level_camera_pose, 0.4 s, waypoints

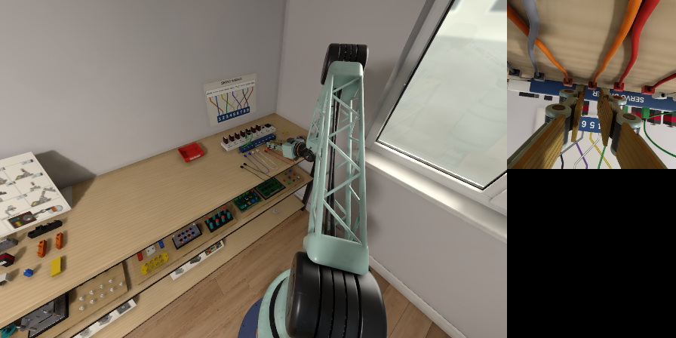R 124 724 1039, -59 34 73, -77 0 -63, 20. Base. Camera 751, 0 68 73, 100 0 0
R531681510441534573423500437020 B500500500

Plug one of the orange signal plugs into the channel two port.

hold
